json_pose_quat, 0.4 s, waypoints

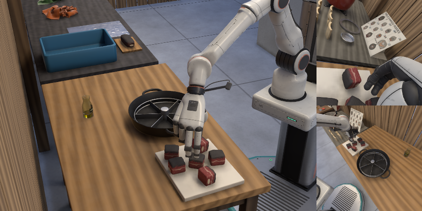R 713 15 108, 0 -1 -100, 86 50 0, 66, tips 22 23 177, 34 110 178, 9 110 178, -14 57 94, -30 55 85. Camera 1654 835 1042, -58 -63 -52, -72 69 -2
{"arm": {"position": [0.713, 0.015, 0.108], "rotation": [0.001, 0.498, 0.867, -0.003], "gripper": 0.066, "thumb": [0.022, 0.023, 0.177], "index": [0.034, 0.110, 0.178], "middle": [0.009, 0.110, 0.178], "ring": [-0.014, 0.057, 0.094], "little": [-0.030, 0.055, 0.085]}}

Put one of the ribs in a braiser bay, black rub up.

{"arm": {"position": [0.709, 0.019, 0.066], "rotation": [0.000, 0.498, 0.867, -0.003], "thumb": [0.022, 0.022, 0.177], "little": [-0.030, 0.056, 0.084]}}
